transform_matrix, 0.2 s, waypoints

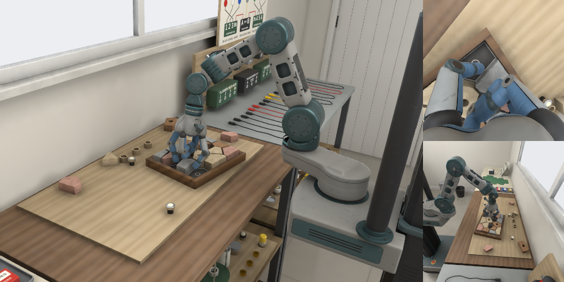R 555 62 63, 0 23 -97, 100 -1 0, 55, tips 0 -38 158, -23 0 97, 0 36 158, 15 0 130. Base. Camera -81 1128 719, 41 -81 -42, -88 -48 6
matrix: 0.009 1.000 -0.003 0.555 0.973 -0.008 0.230 0.062 0.230 -0.005 -0.973 0.063; gripper: 0.055; thumb: 0.000 -0.038 0.158; index: -0.023 0.000 0.097; middle: 0.000 0.036 0.158; ring: 0.015 0.000 0.130
base: 0.000 0.000 0.000

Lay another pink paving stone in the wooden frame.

matrix: 0.001 1.000 -0.005 0.555 0.973 0.001 0.230 0.062 0.230 -0.005 -0.973 0.063; gripper: 0.051; thumb: 0.000 -0.035 0.158; index: -0.023 0.000 0.099; middle: 0.000 0.035 0.157; ring: 0.017 0.000 0.127
base: 0.000 0.000 -0.001
